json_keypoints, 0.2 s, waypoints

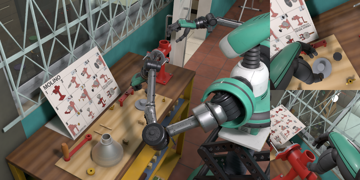R 516 -178 284, 46 39 -80, 61 52 60, 50, tips 15 15 124, 24 79 125, 6 80 125, -10 40 66, -21 39 59. L 496 127 126, -12 -30 -95, -97 -19 18, 54, tips 15 -12 124, 24 -81 126, 6 -82 125, -10 -40 66, -21 -39 59. Base. Camera -166 1081 1024, 47 -63 -62, -80 -60 0
{"right": {"points": [461.1, -224.5, 379.6, 495.3, -195.7, 262.9, 537.6, -159.6, 305.1], "thumb": [15.1, 14.5, 123.9], "index": [23.6, 79.0, 125.1], "middle": [6.2, 79.6, 124.8], "ring": [-9.9, 40.3, 66.4], "little": [-21.3, 39.2, 59.2]}, "left": {"points": [510.0, 162.9, 239.1, 460.2, 119.5, 132.3, 532.0, 133.6, 119.0], "thumb": [15.1, -12.1, 124.5], "index": [23.6, -81.3, 125.5], "middle": [6.0, -81.6, 125.3], "ring": [-9.8, -40.2, 66.2], "little": [-21.2, -39.2, 59.5]}, "base": [0.0, 0.0, 0.000]}

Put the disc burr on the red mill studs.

{"right": {"points": [460.8, -224.6, 379.6, 495.0, -195.9, 262.8, 537.4, -159.6, 305.2], "thumb": [15.3, 14.2, 124.0], "index": [23.6, 79.3, 125.1], "middle": [6.2, 79.8, 124.9], "ring": [-9.9, 40.4, 66.6], "little": [-21.1, 39.2, 59.0]}, "left": {"points": [503.9, 145.8, 225.0, 460.5, 121.4, 109.6, 533.7, 133.8, 103.5], "thumb": [15.0, -12.4, 124.5], "middle": [6.0, -81.7, 125.3], "ring": [-9.8, -40.3, 66.0], "little": [-20.6, -39.2, 59.5]}}
